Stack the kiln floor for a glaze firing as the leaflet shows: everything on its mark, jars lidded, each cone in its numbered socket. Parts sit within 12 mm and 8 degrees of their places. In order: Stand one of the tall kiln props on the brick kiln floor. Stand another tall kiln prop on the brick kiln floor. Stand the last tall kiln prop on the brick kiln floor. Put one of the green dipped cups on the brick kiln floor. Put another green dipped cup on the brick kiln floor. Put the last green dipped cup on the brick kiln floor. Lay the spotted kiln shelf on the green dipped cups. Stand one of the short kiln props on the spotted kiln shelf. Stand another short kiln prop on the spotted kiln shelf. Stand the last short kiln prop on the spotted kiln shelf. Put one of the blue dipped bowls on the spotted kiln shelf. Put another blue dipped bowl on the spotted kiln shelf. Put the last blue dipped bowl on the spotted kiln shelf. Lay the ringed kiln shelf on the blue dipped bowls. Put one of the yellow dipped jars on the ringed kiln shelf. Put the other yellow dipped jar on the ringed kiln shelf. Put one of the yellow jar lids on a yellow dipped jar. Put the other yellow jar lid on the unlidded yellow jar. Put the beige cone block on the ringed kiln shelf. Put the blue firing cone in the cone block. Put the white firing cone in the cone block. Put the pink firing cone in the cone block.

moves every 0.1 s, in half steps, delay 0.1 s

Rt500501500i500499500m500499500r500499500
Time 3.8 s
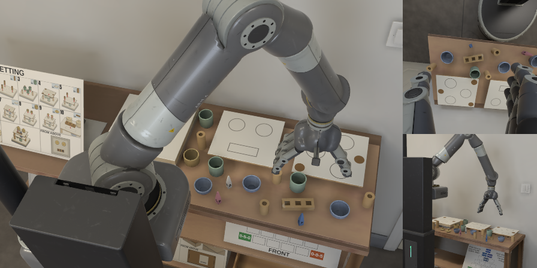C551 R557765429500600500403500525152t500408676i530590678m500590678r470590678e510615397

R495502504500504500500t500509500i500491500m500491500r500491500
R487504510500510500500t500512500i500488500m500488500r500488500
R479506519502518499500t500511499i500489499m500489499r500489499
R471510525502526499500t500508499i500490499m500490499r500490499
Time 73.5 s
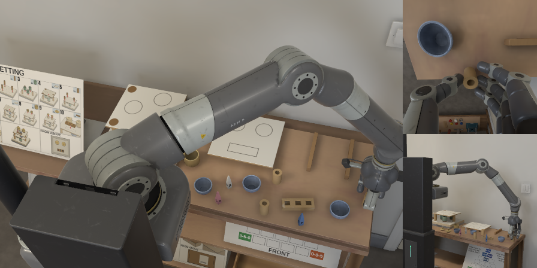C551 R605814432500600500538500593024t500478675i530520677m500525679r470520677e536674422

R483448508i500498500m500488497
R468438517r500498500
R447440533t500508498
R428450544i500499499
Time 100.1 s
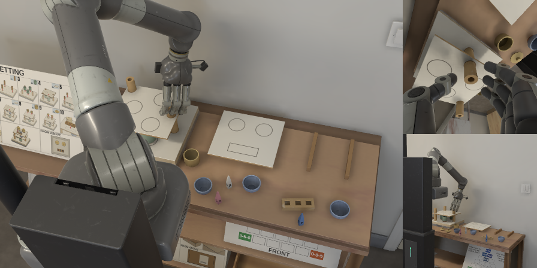C551 R457778507475596485527492404062t500457676i530542678m500542678r470542678e420648462

R545446470502486499500
R570468453503478498500
R584492445502476496500
R584508442502474496500
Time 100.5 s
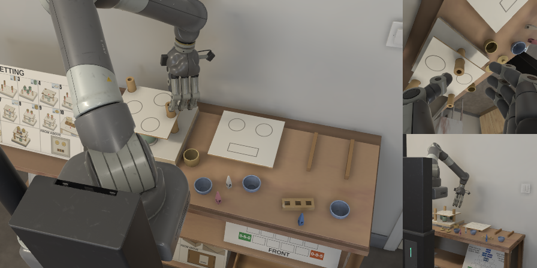C551 R469768500479596484538493408071t500452676i530546678m500546678r470546678e426640460

R584518442504474495500
R584522442504474495500e535502509
R583524443504474495500e540504509
R583524443504476495500e549502508
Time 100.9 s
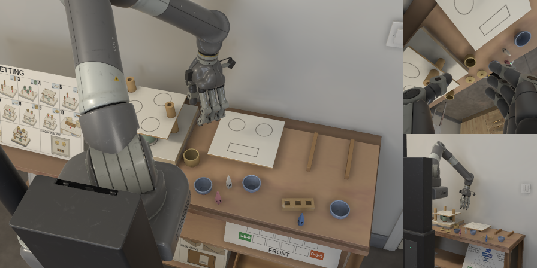C551 R488772487485597483556494417071t500451676i530546678m500546678r470546678e436639461

R584524445504476495500
R584524442505474496500
R583524443505474496500
R584524442505476496500
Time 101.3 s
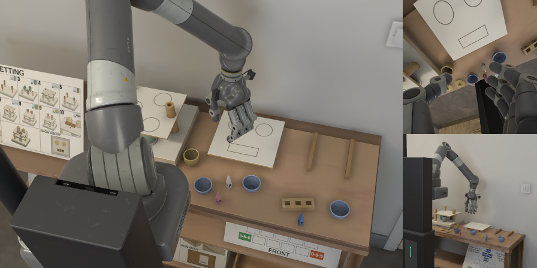C551 R506778475491598484571496430071t500451676i530546678m500546678r470546678e450639463

R584522442506476495500
R583522443506474495500
R583522443505474496500
R584524442506476498500
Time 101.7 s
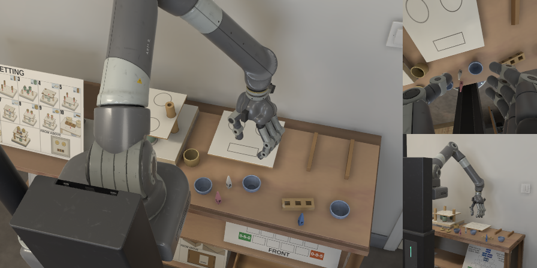C551 R525783462496599487583496445071t500451676i530546678m500546678r470546678e467640461

R584524442506476498500
R584524442506474498500
R584524442506474498500
R584524442506476498500e587514462
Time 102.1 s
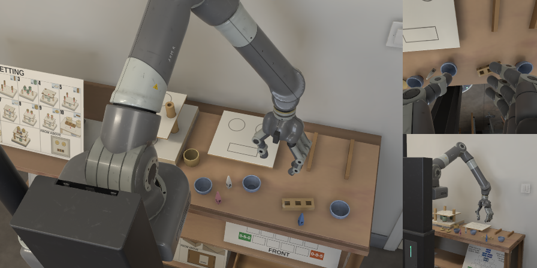C551 R544789450499600491593498463071t500451676i530546678m500546678r470546678e488642455

R584522442507476499500e586516458
R584522442507476499500e588516450
R583524443507474499500
R581526445507474499500
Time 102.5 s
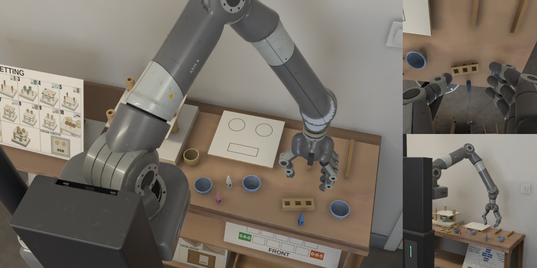C551 R563795437500600495598499481071t500451676i530546678m500546678r470546678e508646444

R576524448504478499500
R564524455504482499500
R548522468504486499500
R533520477503490500500
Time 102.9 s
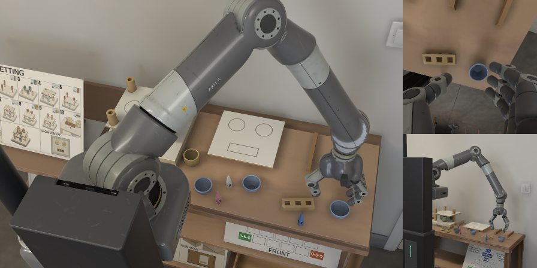C551 R579800427500600499600500498071t500451676i530546678m500546678r470546678e521653434

R517512489
hold
R500498500500500497500
hold
